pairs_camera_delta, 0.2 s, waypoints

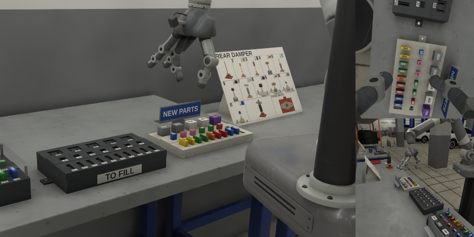R 30 -114 1235, -14 96 23, -70 -26 67, 56, tips 0 -46 176, 30 123 159, 0 33 178, -30 123 159. Camera 1317, 4 -96 -29

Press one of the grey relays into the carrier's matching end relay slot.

position x=-1 y=+9 z=+8 rotation rx=-0.6 ry=+7.8 rz=+3.4 grip=-11 thumb thumb_x=+0 thumb_y=+12 thumb_z=-1 index index_x=+0 index_y=+2 index_z=-2 middle middle_x=+0 middle_y=-1 middle_z=+0 ring ring_x=+0 ring_y=+2 ring_z=-2
